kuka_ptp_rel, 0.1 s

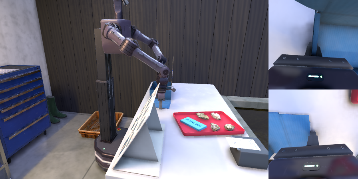R joints 66 43 -104 75 -57 -9 -69, 475 -283 812, -2 0 -100, 18 -98 0, 0. L joints 57 42 -97 97 -52 -38 -41, 427 162 822, 22 2 -98, 9 -100 0, 9. Torso joints 852. Base. Camera 653 -1456 1342, -29 90 -31, 95 30 -2

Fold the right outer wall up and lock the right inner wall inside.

R: PTP_REL {A1 -0.08, A2 0.10, A3 0.09, A4 0.53, A5 0.24, A6 -0.40, A7 0.30}
L: GRIP(0.0)
